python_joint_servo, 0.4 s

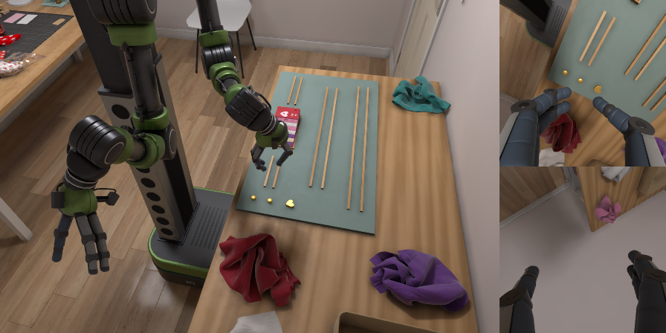R joints 78 5 135 -35 -111 -65, 119 -688 355, 16 -74 -65, 90 -17 41, 126, tips 0 -75 146, 12 74 147, -12 74 147. L joints -60 25 83 -40 -100 -108, 405 -212 184, -1 1 -100, 92 38 0, 31, tips 0 24 145, 12 -25 146, -12 -25 146. Torso joints 779. Base. Camera 547 -933 985, -19 64 -74, 97 24 -4
right.servo_j([1.365, 0.088, 2.365, -0.615, -1.939, -1.133])
right.gripper.move(0.126)
right.move_thumb(0.000, -0.075, 0.146)
right.move_index(0.012, 0.074, 0.147)
right.move_middle(-0.012, 0.074, 0.147)
left.servo_j([-1.056, 0.436, 1.457, -0.704, -1.751, -1.879])
left.gripper.move(0.031)
left.move_thumb(0.000, 0.024, 0.145)
left.move_index(0.012, -0.025, 0.146)
left.move_middle(-0.012, -0.025, 0.146)
torso.move(0.779)
base.move(0.000, 0.000, 0.000)

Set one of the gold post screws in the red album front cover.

left.servo_j([-1.068, 0.488, 1.072, -0.696, -1.589, -1.531])
left.gripper.move(0.030)
left.move_thumb(0.000, 0.024, 0.146)
